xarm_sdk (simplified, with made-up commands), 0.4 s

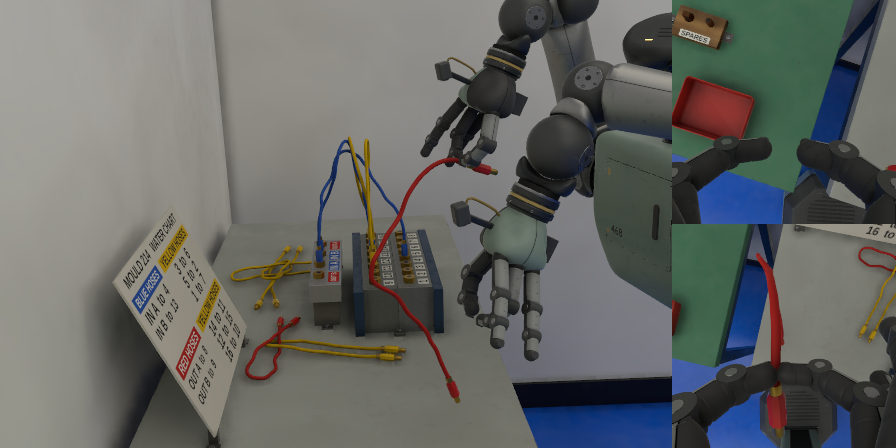R 479 59 442, 45 1 -89, 4 -100 1, 0, tips 0 -14 130, 23 78 145, 0 3 131, -23 77 145. L 565 323 309, 47 1 -88, 0 -100 -1, 17, tips 0 18 129, 23 -102 129, 0 -16 130, -23 -103 129. Base. Camera 919 1176 726, -20 -93 -30, -97 23 -5
right.set_servo_cartesian([478.9, 58.8, 441.6, 179.5, -26.9, 2.8])
right.set_gripper_position(0)
right.move_thumb(0.0, -13.7, 129.5)
right.move_index(23.0, 77.8, 145.0)
right.move_middle(0.0, 2.5, 130.9)
right.move_ring(-23.0, 77.1, 145.0)
left.set_servo_cartesian([564.6, 323.3, 309.1, -179.1, -28.0, -0.2])
left.set_gripper_position(113)
left.move_thumb(0.0, 18.2, 128.8)
left.move_index(23.0, -102.2, 129.3)
left.move_middle(0.0, -16.1, 130.3)
left.move_ring(-23.0, -102.6, 129.2)
base.move(0.0, 0.0, 0.0)

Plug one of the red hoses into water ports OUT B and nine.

right.set_servo_cartesian([489.8, 59.0, 361.7, 179.9, -23.5, 3.0])
right.set_gripper_position(3)
right.move_thumb(0.0, 5.2, 115.5)
right.move_index(23.0, 78.1, 145.5)
right.move_middle(0.0, -25.0, 106.1)
right.move_ring(-23.0, 77.2, 144.9)
left.set_servo_cartesian([537.5, 334.9, 265.3, -178.4, -20.2, -0.1])
left.set_gripper_position(116)
left.move_thumb(0.0, 18.3, 128.6)
left.move_index(23.0, -101.8, 129.7)
left.move_middle(0.0, -16.5, 130.2)
left.move_ring(-23.0, -103.1, 129.1)
